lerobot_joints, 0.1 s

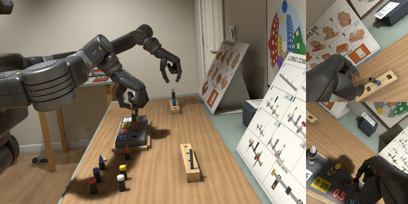R joints 99 24 -81 105 65 -94 78, 494 -31 110, -11 -1 -99, 99 -1 -11, 4, tips 18 32 107, 19 59 108, 6 43 69, -10 41 61, -21 40 56. L joints 96 46 -74 79 67 -74 32, 644 294 140, 0 0 -100, -100 0 0, 13, tips 15 -27 124, 15 -67 125, 7 -43 74, -10 -40 66, -21 -39 59. Torso joints 232. Base. Camera 581 -996 371, -2 97 -24, 100 0 -10
{"right_j1.pos": 98.9, "right_j2.pos": 23.6, "right_j3.pos": -81.3, "right_j4.pos": 104.8, "right_j5.pos": 64.5, "right_j6.pos": -94.1, "right_j7.pos": 78.3, "right_grip.pos": 4, "right_thumb_x.pos": 18.1, "right_thumb_y.pos": 32.3, "right_thumb_z.pos": 106.6, "right_index_x.pos": 18.7, "right_index_y.pos": 59.2, "right_index_z.pos": 108.2, "right_middle_x.pos": 6.4, "right_middle_y.pos": 43.5, "right_middle_z.pos": 68.9, "right_ring_x.pos": -9.6, "right_ring_y.pos": 41.2, "right_ring_z.pos": 61.0, "right_little_x.pos": -21.5, "right_little_y.pos": 39.8, "right_little_z.pos": 55.5, "left_j1.pos": 95.8, "left_j2.pos": 46.0, "left_j3.pos": -73.7, "left_j4.pos": 78.5, "left_j5.pos": 67.3, "left_j6.pos": -74.3, "left_j7.pos": 31.8, "left_grip.pos": 14, "left_thumb_x.pos": 15.2, "left_thumb_y.pos": -26.9, "left_thumb_z.pos": 124.1, "left_index_x.pos": 15.1, "left_index_y.pos": -67.1, "left_index_z.pos": 125.4, "left_middle_x.pos": 6.6, "left_middle_y.pos": -43.4, "left_middle_z.pos": 73.7, "left_ring_x.pos": -9.5, "left_ring_y.pos": -39.8, "left_ring_z.pos": 66.1, "left_little_x.pos": -20.9, "left_little_y.pos": -39.4, "left_little_z.pos": 59.2, "t1.pos": 231.6, "forward.pos": 0.0, "left.pos": 0.0, "turn_left.pos": 0.0}

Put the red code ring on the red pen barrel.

{"right_j1.pos": 98.1, "right_j2.pos": 23.7, "right_j3.pos": -81.7, "right_j4.pos": 105.0, "right_j5.pos": 63.7, "right_j6.pos": -93.6, "right_j7.pos": 78.6, "right_grip.pos": 1, "right_thumb_x.pos": 18.1, "right_thumb_y.pos": 33.4, "right_thumb_z.pos": 105.3, "right_index_x.pos": 18.7, "right_index_y.pos": 56.9, "right_index_z.pos": 107.2, "right_middle_x.pos": 6.4, "right_middle_y.pos": 43.5, "right_middle_z.pos": 68.8, "right_ring_x.pos": -9.7, "right_ring_y.pos": 41.3, "right_ring_z.pos": 60.8, "right_little_x.pos": -21.1, "right_little_y.pos": 39.9, "right_little_z.pos": 55.8, "left_j1.pos": 95.8, "left_j2.pos": 46.0, "left_j3.pos": -73.7, "left_j4.pos": 78.5, "left_j5.pos": 67.3, "left_j6.pos": -74.3, "left_j7.pos": 31.8, "left_grip.pos": 14, "left_thumb_x.pos": 15.0, "left_thumb_y.pos": -27.3, "left_thumb_z.pos": 124.2, "left_index_x.pos": 14.8, "left_index_y.pos": -66.2, "left_index_z.pos": 125.3, "left_middle_x.pos": 6.6, "left_middle_y.pos": -43.5, "left_middle_z.pos": 73.6, "left_ring_x.pos": -9.6, "left_ring_y.pos": -39.9, "left_ring_z.pos": 65.4, "left_little_x.pos": -21.2, "left_little_y.pos": -39.9, "left_little_z.pos": 58.9, "t1.pos": 231.6, "forward.pos": 0.0, "left.pos": 0.1, "turn_left.pos": 0.0}
